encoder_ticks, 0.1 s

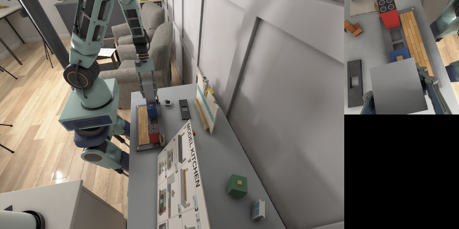R joints 9 30 57 138 -50 61 -2, 268 88 149, 0 -44 -90, -100 0 0, 53. Torso joints 400. Base. Camera 314 -602 698, 7 68 -73, 99 -16 -5
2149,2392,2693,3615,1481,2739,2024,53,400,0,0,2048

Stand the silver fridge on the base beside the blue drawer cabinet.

2119,2431,2658,3619,1434,2721,2068,43,400,0,0,2048
